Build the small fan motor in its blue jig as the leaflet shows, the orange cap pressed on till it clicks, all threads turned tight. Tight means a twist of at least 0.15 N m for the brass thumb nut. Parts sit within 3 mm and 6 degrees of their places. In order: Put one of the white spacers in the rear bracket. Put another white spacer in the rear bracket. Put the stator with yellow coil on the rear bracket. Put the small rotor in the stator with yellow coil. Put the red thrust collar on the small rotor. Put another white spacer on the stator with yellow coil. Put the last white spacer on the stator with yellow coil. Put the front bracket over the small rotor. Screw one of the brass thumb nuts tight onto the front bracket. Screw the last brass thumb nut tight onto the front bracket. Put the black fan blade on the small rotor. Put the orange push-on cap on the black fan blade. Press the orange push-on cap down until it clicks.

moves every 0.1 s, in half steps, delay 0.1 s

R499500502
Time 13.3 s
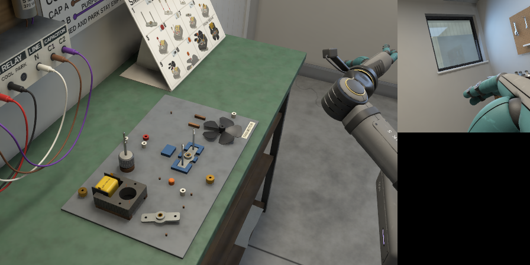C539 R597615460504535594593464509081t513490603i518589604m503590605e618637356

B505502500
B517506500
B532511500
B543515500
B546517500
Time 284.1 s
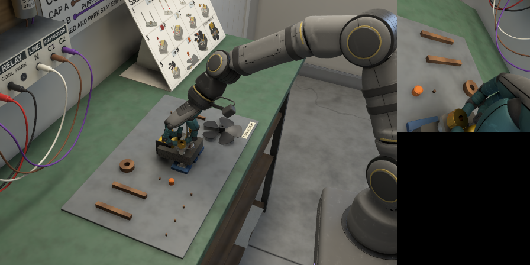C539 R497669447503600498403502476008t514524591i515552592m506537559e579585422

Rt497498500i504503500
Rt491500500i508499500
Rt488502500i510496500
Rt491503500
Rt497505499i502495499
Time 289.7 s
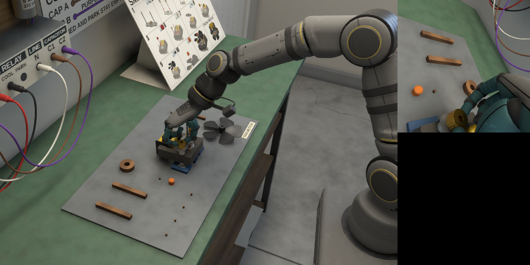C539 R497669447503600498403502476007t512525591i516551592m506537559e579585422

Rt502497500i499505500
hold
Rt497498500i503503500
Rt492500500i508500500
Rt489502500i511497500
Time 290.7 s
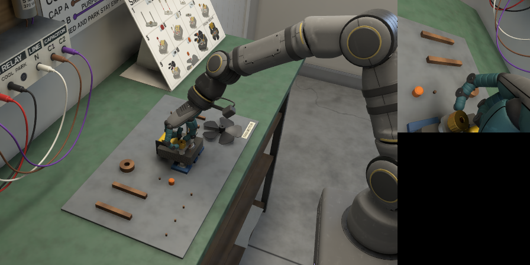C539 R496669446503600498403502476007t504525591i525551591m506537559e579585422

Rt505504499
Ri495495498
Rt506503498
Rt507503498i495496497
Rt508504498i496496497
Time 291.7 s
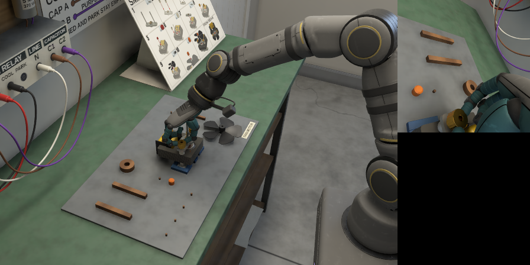C539 R497669447503600498403502476007t513525591i516551592m506537559e579585422

Rt502497499i499505500
Rt500498500i502504500
Rt494499500i506501500
Rt490501500i510498500
Rt489503500i509496500
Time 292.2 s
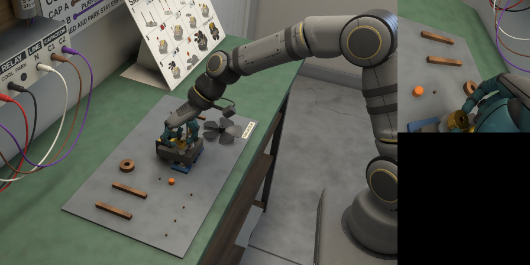C539 R497669446503600498403502476012t515522591i516556592m506537559e579585422

Rt493504500i505495500
Rt499506500i500494499
Rt504508499i496492498
Rt506508498i496492497
Rt505504499i496495498
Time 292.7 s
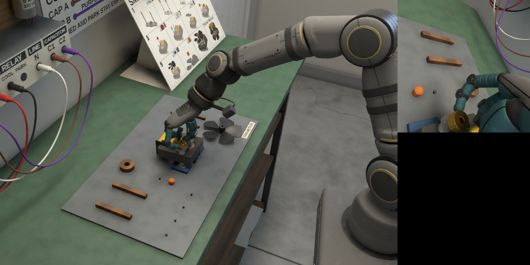C539 R496669446503600498403502476003t505528591i524549591m506537559e579585422

Rt505503498
Rt506503498i495496497
Rt507503498
Rt508503498i496496497
Rt508504498i496495498
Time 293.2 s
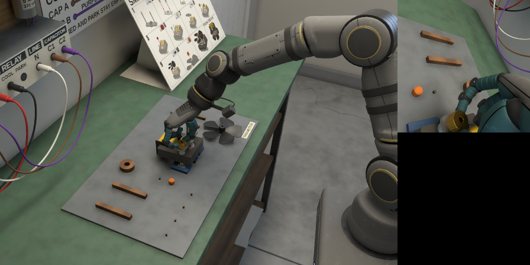C539 R496669446503600498403502476005t507527591i521550592m506537559e579585422

Rt508505497i496495497
hold
Rt505506497
R499500498t503499499i499502500
Rt502497499i499505500
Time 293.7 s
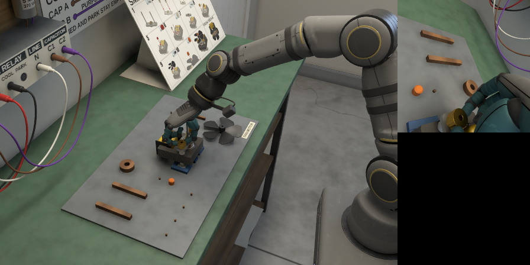C539 R497669447503600498403502476007t514525591i515551592m506537559e579585422

Rt501497500i500505500
Rt496498500i504503500
Rt491500500i509499500
Rt488502500i510497500
Rt491503500i507496500
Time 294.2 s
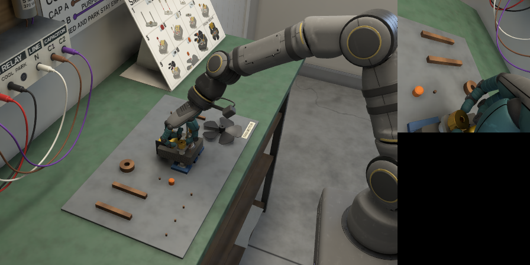C539 R497669446503600498403502476013t512522591i519556592m506537559e579585422

Rt497505499i502495499
Rt503507499i498492498
Rt505509499i495492498
Rt506505499
hold
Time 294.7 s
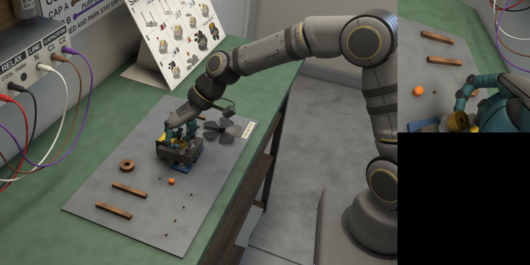C539 R496669446503600498403502476003t506528590i524549591m506537559e579585422

Rt506503498
Rt506504498i496495497
Rt507504498
Rt507504498i495496497
Rt507505498i495495497
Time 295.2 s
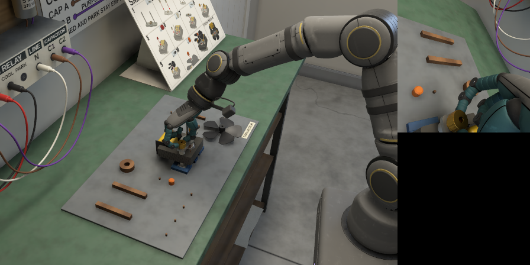C539 R496669447503600498403502476005t508526591i521550592m506537559e579585422

Rt507505497
hold
Rt503499500i499501500
Rt502498500i499504500
Rt501497500i499505500
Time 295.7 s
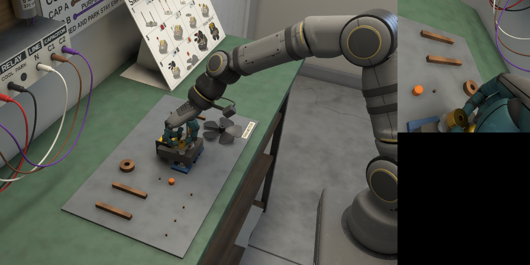C539 R497669447503600498403502476007t515525591i515551592m506537559e579585422

Rt498498499i502504499
Rt493499499i507501499
Rt489502500i510497500
Rt489503500i509496500
Rt495504500i504495500
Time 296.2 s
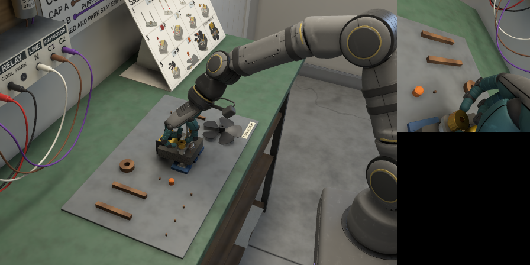C539 R497669446503600498403502476012t509522590i521555591m506537559e579585422

Rt501506499i499493499
Rt505508499i496492498
Rt506506499i496493498
hold
Rt505503499i496495498
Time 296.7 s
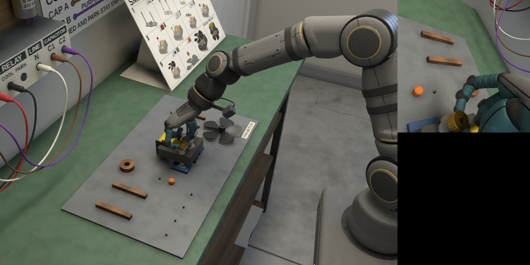C539 R496669446503600498403502476003t506528591i524549592m506537559e579585422

Rt506503498i496496497
Rt507503498i495496497
Rt507504498i495496497
Rt507504498i495495497
Rt507505497
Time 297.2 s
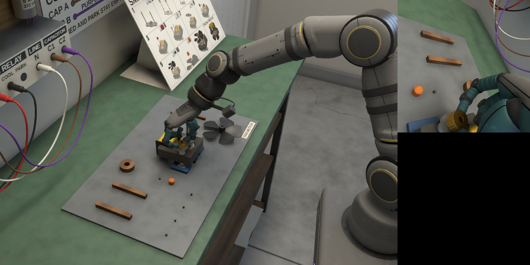C539 R496669447503600498403502476005t509526591i520550592m506537559e579585422

Rt506505497i498495497
Rt504499500i499500500
Rt503498499i499503500
Rt502497500i499505500
Rt500498499i501504499
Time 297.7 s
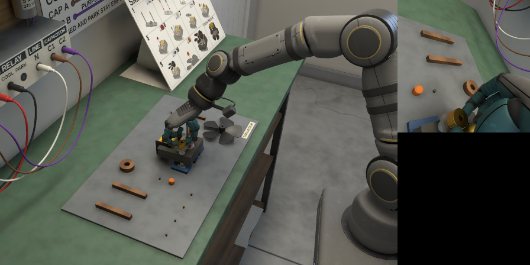C539 R497669447503600498403502476008t514524591i515552592m506537559e579585422

Rt495499500i505502500
Rt490501500i509499500
Rt488502500i510496500
Rt492503500i506495500
Rt498505499i501494499
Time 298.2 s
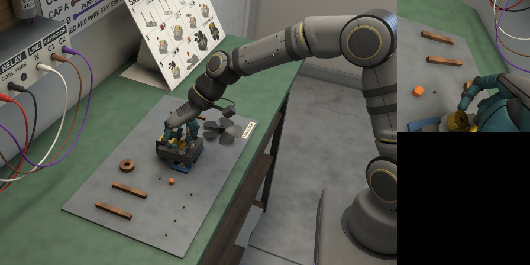C539 R497669446503600498403502476011t507523591i523555592m506537559e579585422

Rt504508499i497492498
Rt506508499i496492498
Rt505505499i496495498
Rt505504499
Rt506503498i496496497
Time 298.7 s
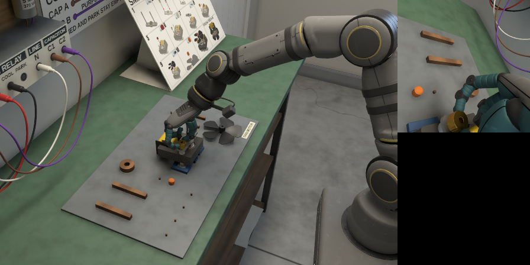C539 R496669446503600498403502476002t506528591i524549592m506537559e579585422

Rt507503498i496496497
Rt507503498i495496497
Rt507504498i495495497
Rt507505498i495495498
Rt507505497
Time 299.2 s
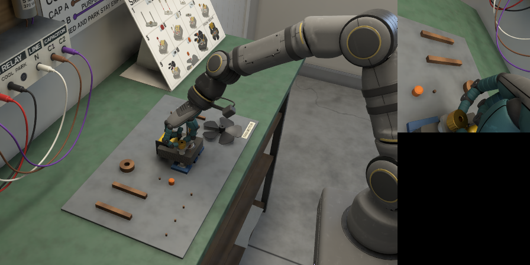C539 R497669447503600498403502476006t510526591i519551592m506537559e579585422

hold
Rt503499500i500502500
Rt502497500i499505500
hold
Rt497498499i503503499
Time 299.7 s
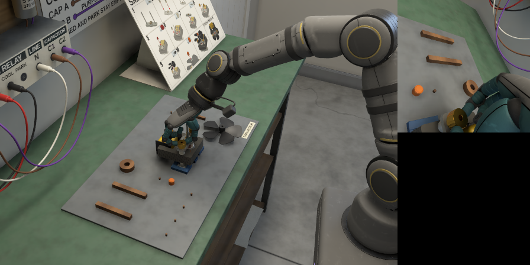C539 R497669447503600498403502476008t515524591i515552592m506537559e579585422

Rt492500499i508500499
Rt489502500i511497500
Rt491503500i508496500
Rt496504500i503495500
Rt501507499i498493499
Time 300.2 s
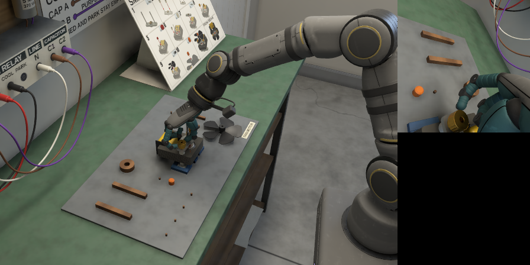C539 R497669446503600498403502476010t505523591i525554592m506537559e579585422

Rt505508499i496492498
Rt505506499
Rt505504499i496495498
Rt505503498
Rt506503498i495496497
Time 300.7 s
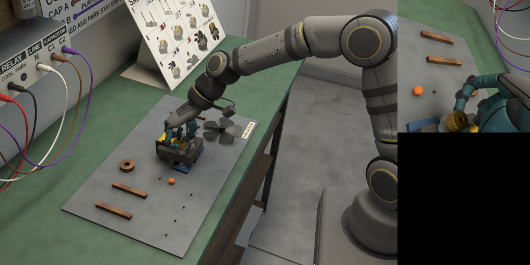C539 R496669446503600498403502476002t506528591i524549592m506537559e579585422

Rt507503498
Rt507504498i495496497
Rt508504498i496495497
hold
Rt506505497
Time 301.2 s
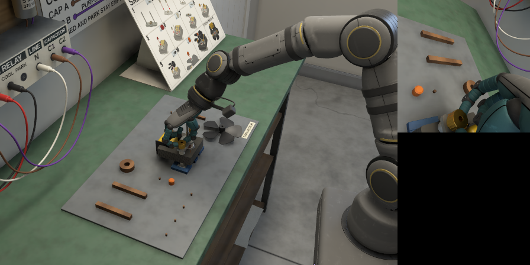C539 R497669447503600498403502476006t511526591i517551592m506537559e579585422

Rt504505498i500495498
Rt503502499i500499499
Rt503498499i499504499
Rt502497500i499505500
hold
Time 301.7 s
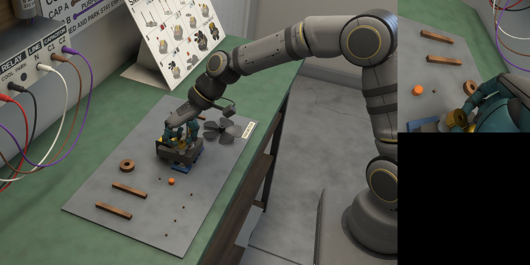C539 R497669447503600498403502476008t515524591i515552591m506537559e579585422

Rt500499500
hold
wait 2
Rt499499500i500502500m500499503
hold
Rt499503500i500497500
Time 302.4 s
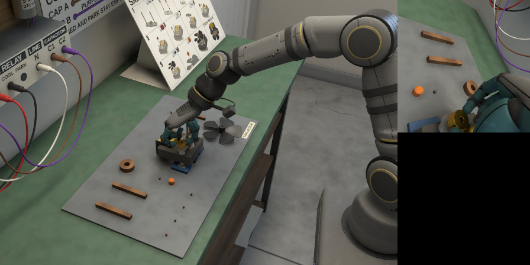C539 R497669446503600498403502476013t516522591i515557592m506537560e579585422

Rt499505500i500495500
Rt500505500i500495500
Rt500499500i501495500
Ri501495500
Rt500500499i500499499
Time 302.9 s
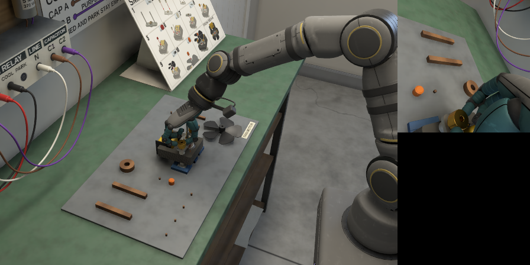C539 R497669447503600498403502476009t514523591i515553592m506536562e579585422

Rt500504498i500498498m500500499
Rt500506498i500497498m500500497
hold
Rt500505498i501495498m500500497
Rm500500497
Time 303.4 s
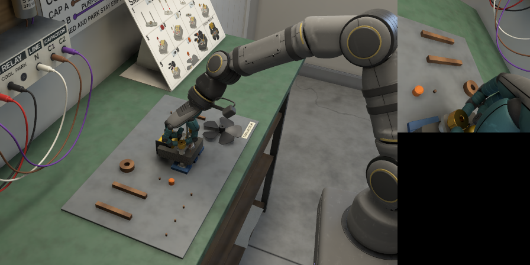C539 R497669447503600498403502476008t514524590i515551591m506536559e579585422

hold
Rt501503499i501496499m500500497
Rt500502499i500498499
Rm500501499
hold
Rm500500501
Ri500496499
Rt501503498i501496498
Rm500500499
Rt500504498i501496498
Rm500501498
Ri501495498
Rm500501498
hold
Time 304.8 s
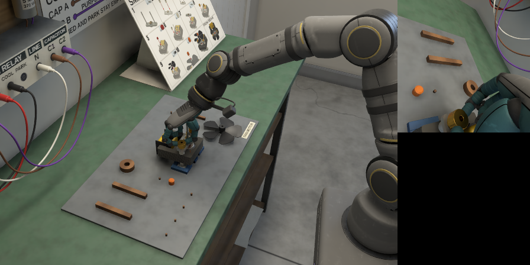C539 R497669447503600498403502476008t515524591i515551592m506538554e579585422

hold
Rt500503499i500498499m500500501
Rt500498500i500504500m500500503
Rt500497500i501505500
Rt497498500i504503500m500500503
Rt493500500i507500500
Rt490502500i509497500m500500502
Rt492503500i507496500
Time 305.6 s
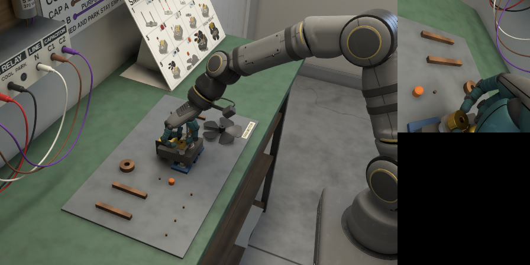C539 R497669446503600498403502476012t512522591i519555592m506538557e579585422

Rt497504499i502495499
Rt502506499i497493499m500500501
Rt505508499i495492498
Rt505506499
Rt505504499m500500501
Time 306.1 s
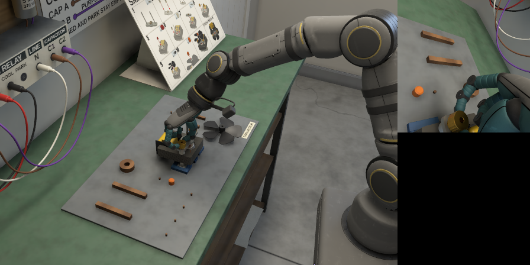C539 R496669446503600498403502476004t506527590i524549591m506538558e579585422

Rt506504498i497495497
Ri496495497
Rt506504498i495495497
Rt507504498i495495497
Rt507505498i496495497
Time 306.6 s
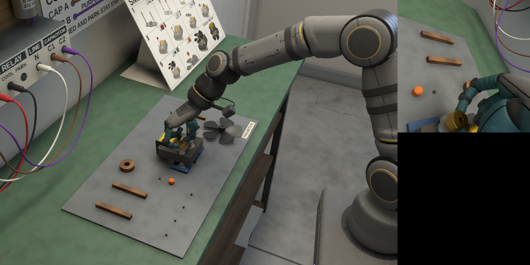C539 R496669446503600498403502476006t508526591i520550592m506538559e579585422

Rt507505497
hold
Rt503499499i499501499
Rt502498499i499504499
Rt502497500i499505500
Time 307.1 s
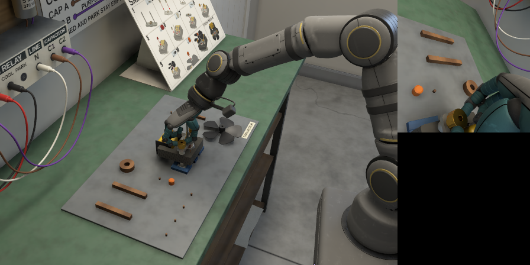C539 R497669447503600498403502476008t514524591i515551592m506538559e579585422

Rt499498500i502503500
Rt494499500i506501500
Rt490501500i509498500
Rt490502500i509497500
Rt495503500i505495500
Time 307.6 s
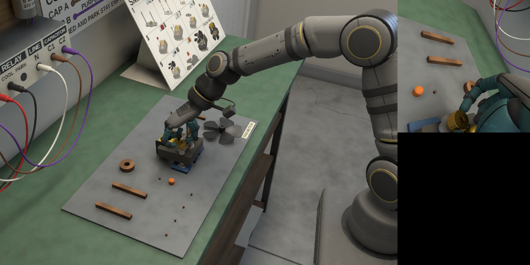C539 R497669446503600498403502476012t510522591i520555592m506538559e579585422

Rt500506499i500494499
Rt504508499i496492498
Rt505507499i495493498
hold
Rt505504498
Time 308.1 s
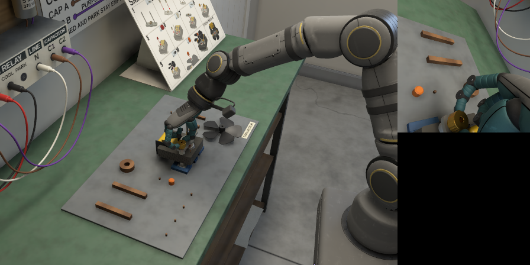C539 R496669446503600498403502476004t506527591i523549592m506538559e579585422

Rt506504498i496495497
Rt507504498i496495497
Rt507504498i496495497
Rt507505498i496495497
hold
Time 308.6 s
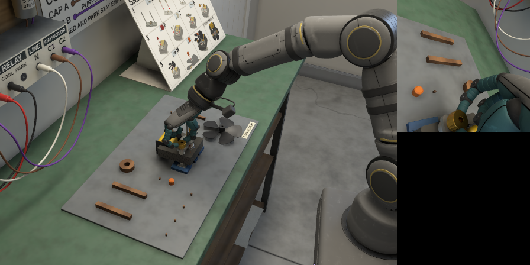C539 R496669447503600498403502476006t509526591i520551592m506538559e579585422

Rt506506497i498494497
Rt503500499i498500499
Rt503499499i499502499
Rt502497499i499505499
Rt500497500i500504500
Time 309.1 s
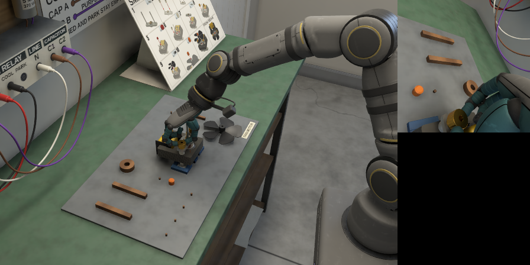C539 R497669447503600498403502476009t514524591i515552592m506538559e579585422

Rt496499500i504502500
Rt492501500i508499500
Rt490502500i510497500
Rt493503500i507496500
Rt498504499i502494499
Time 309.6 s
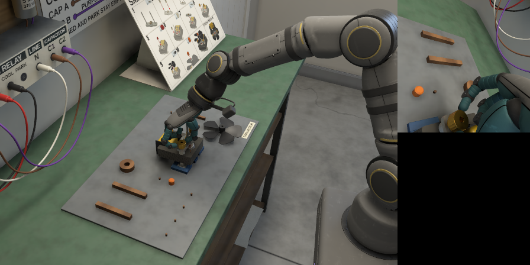C539 R497669446503600498403502476011t508523591i522555592m506538559e579585422

Rt502507499i497492498
Rt504508499i495492498
Rt505505499
Ri496495498
Rt506504498
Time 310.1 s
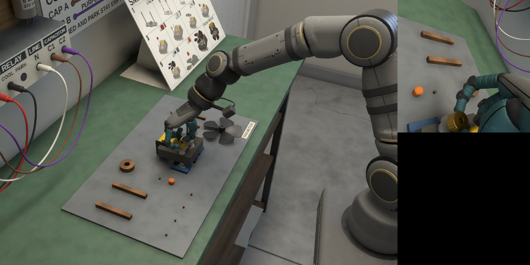C539 R496669446503600498403502476004t506527591i523549592m506538559e579585422

Rt506504498i496495497
Rt507504498i496495497
R500502500t507505498i495495497
Rt507505497
Rt506506497
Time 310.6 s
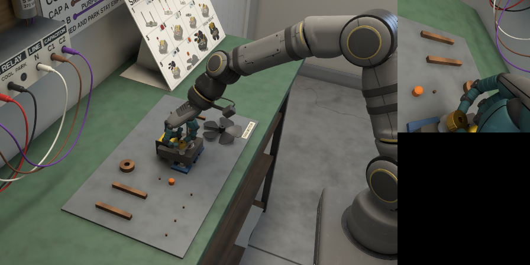C539 R497669447503600498403502476006t510525591i519551592m506538559e579585422

Rt505506497
Rt503499500i499501500
Rt503497500i498504500
Ri499505500
Rt498498499i502503499
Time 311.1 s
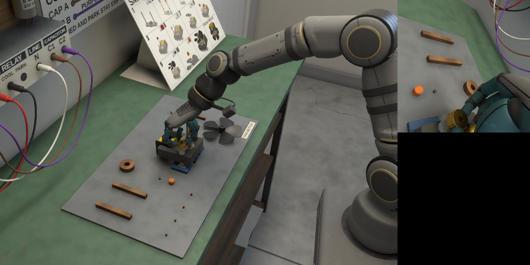C539 R497669447503600498403502476008t514524591i515552592m506538559e579585422

Rt494500500i507501500
Rt490501500i510498500
Rt491502500i509497500
Rt496504499i504495499
Rt501506499i499493499
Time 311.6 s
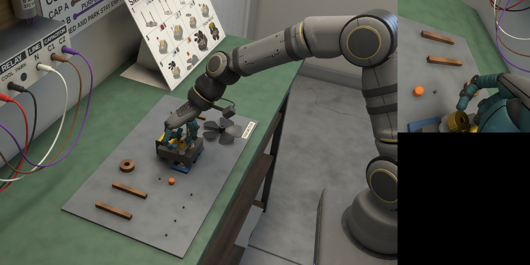C539 R497670446503600498403502476011t506523591i524554592m506538559e579585422

Rt503509498i495492498
Rt505506499i495493498
Ri496495498
Rt505504499
Rt506504498i497495497
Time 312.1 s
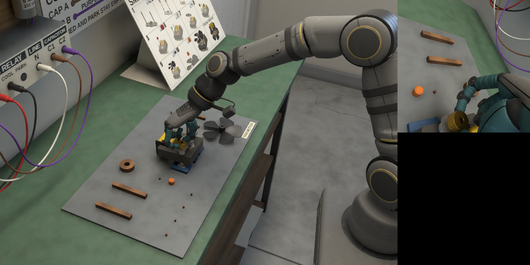C539 R496669446503600498403502476004t507527591i522550592m506538559e579585422

Rt507504498i496495497
Rt507504498i495495497
Rt508505498i496495497
Ri497495497
Rt507505497
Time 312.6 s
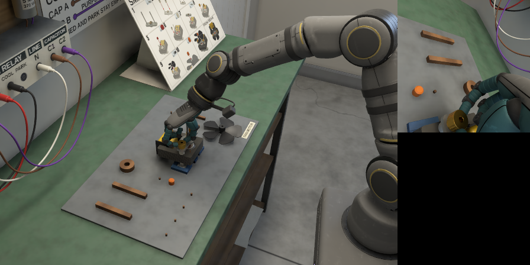C539 R496670446503600498403502476006t509526591i518551592m506538559e579585422

Rt505505498
Rt504502499i500499499
Rt504498499i500504500
Rt503497499i499505500
hold
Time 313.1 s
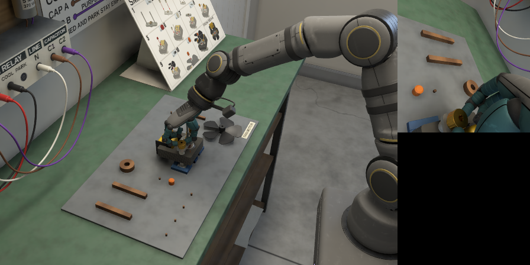C539 R497670447503600498403502476008t513524591i515552592m506538559e579585422

Ri500502500
Rt500499500
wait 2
Rt499500500i499502500m500499502
Rm500499503
Rt500502500i500498500
Rt500505500i501495500
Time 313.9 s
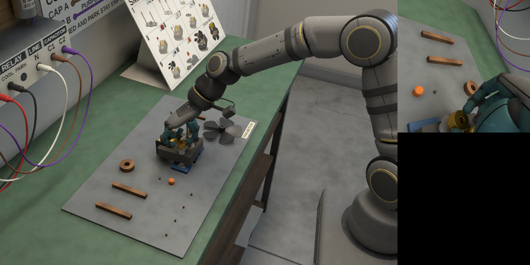C539 R496670446503600498403502476013t514521590i514557592m506537561e579585422

hold
Rt500499500i501495500
Ri500495500
Rt500501499i500498499
Rt501510496i501493495m500500498
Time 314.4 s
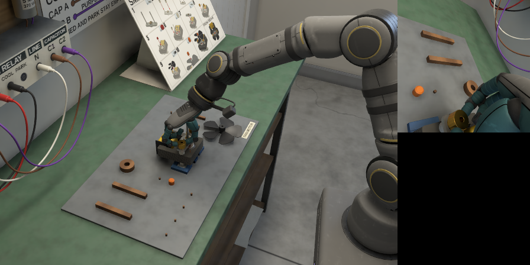C539 R496670446503600498403502476010t514522591i515551592m506537562e579585422

Rt502517493i503488492m500500497
Rt502518492i503485491
Rt502518491i502483490m500500497
Rt502519491i499483489m500500497
R500500500502512499500
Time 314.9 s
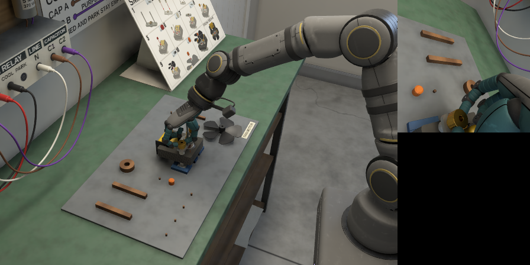C539 R497670447503600498403502476007t514524590i518551592m506537560e579585422

R499500502502526499500t504518490m500500497
R499500502502538499500
R501500502500542500500t504517491i502484490m500500498
R501500502502542499500t505518490i503483489m500500498
R499502502502542499500m500500498
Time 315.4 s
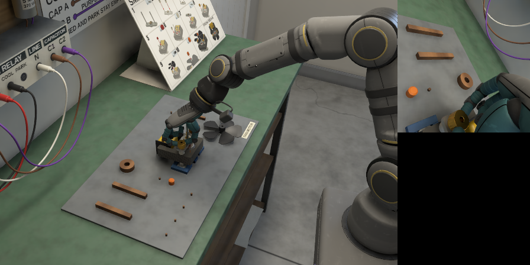C539 R497669446503600498400503495007t513525591i516551592m506537555e580582418

R499502502502542499500m500501498
R501502502502544499500
R500502500502544499500
R500502500502542499500
R500502500502542499500
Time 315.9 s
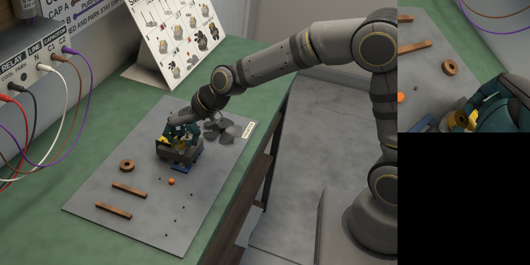C539 R497669447503600499403503525007t514525591i515551592m506538553e579580410

R499502502501542498500
R499502502501544498500
R499502502502544499500
R499502502502544499500
R499502502502544499500
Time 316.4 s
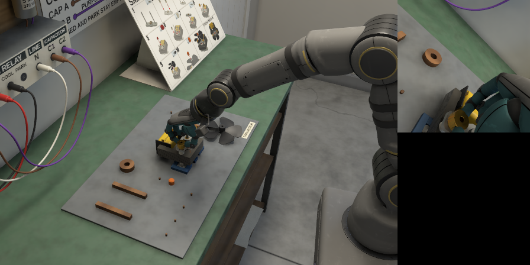C539 R497669447503600498418503557007t513525591i515551592m506538553e576579401

R499502502501544498500
R499502502504544499500
R499502502504542499500
R497502503504542499500
R496502501501532498500
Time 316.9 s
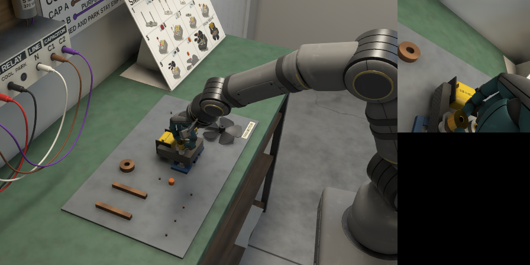C539 R498669446502600498439503579007t512525591i515551592m506538553e571582391

hold
hold
hold
R499500502500500500500
hold
